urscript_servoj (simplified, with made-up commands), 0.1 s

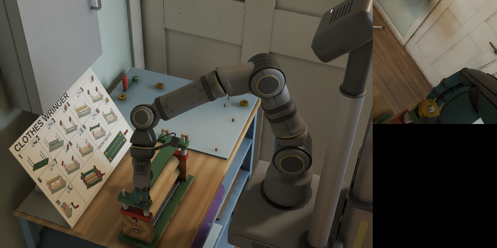R joints -12 14 16 102 37 60 -93, 376 269 186, 0 0 -100, -21 98 0, 23, tips 12 18 104, 18 54 105, 3 54 105. Torso joints 429. Base. Camera -86 1102 1249, 29 -70 -65, -93 -37 -1
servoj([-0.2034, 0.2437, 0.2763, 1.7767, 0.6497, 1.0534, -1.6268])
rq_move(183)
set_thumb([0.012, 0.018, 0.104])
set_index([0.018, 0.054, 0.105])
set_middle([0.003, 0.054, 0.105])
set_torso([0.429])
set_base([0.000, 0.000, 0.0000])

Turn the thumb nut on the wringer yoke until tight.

servoj([-0.2732, 0.0054, 0.2672, 2.0560, 0.5881, 0.5944, -0.9588])
rq_move(231)
set_thumb([0.014, 0.033, 0.101])
set_index([0.017, 0.045, 0.102])
set_middle([0.004, 0.051, 0.104])
set_base([0.000, 0.000, -0.0001])
